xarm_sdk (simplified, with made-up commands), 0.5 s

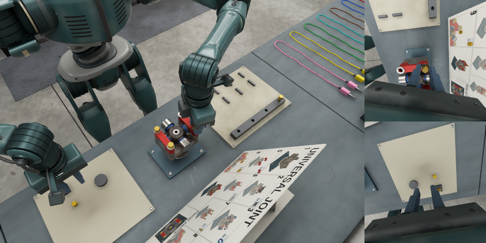R 429 -292 117, 1 0 -100, 0 -100 0, 27. L 508 46 154, 1 2 -100, 94 -33 0, 22. Base. Camera 761 -211 716, -43 35 -83, 62 78 1
right.set_servo_cartesian([428.8, -291.5, 116.6, 179.9, -0.4, 0.3])
right.set_gripper_position(212)
left.set_servo_cartesian([507.6, 46.3, 154.2, 179.7, -1.0, 70.7])
left.set_gripper_position(172)
base.move(0.0, 0.0, 0.0)

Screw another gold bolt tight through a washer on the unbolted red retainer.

right.set_servo_cartesian([428.7, -291.4, 116.6, 179.9, -0.4, 0.3])
left.set_servo_cartesian([507.7, 46.3, 154.0, 179.6, -1.0, 83.6])
left.set_gripper_position(74)
